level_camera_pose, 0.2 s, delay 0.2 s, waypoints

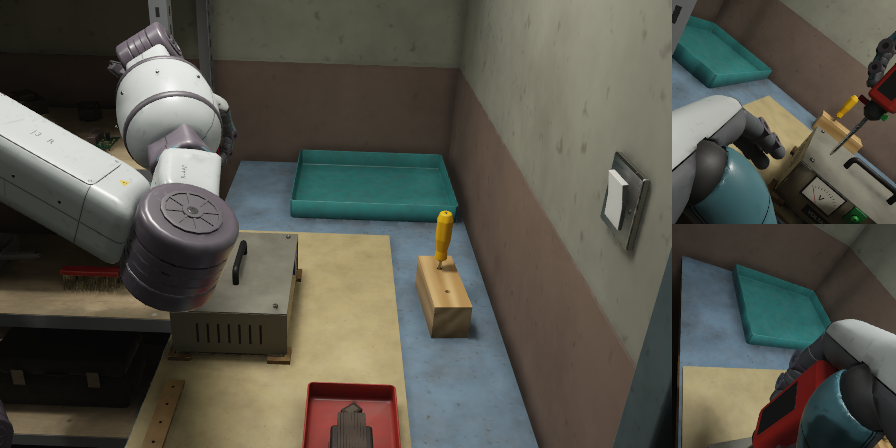R -233 471 1188, 3 100 1, 60 -3 80, 35, tips 16 28 152, 34 82 154, 10 85 155. L -394 617 1231, 57 39 -72, -78 0 -62, 105, tips 22 5 153, 30 -121 155, 6 -121 154. Base. Camera 1549, 1 45 89, 100 -3 0
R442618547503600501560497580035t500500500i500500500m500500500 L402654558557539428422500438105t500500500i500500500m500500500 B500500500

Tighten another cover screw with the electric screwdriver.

R441617522502600501537498593020t503534489i498485495m498482493 L401654557557539428421500438105t500500501m499500500
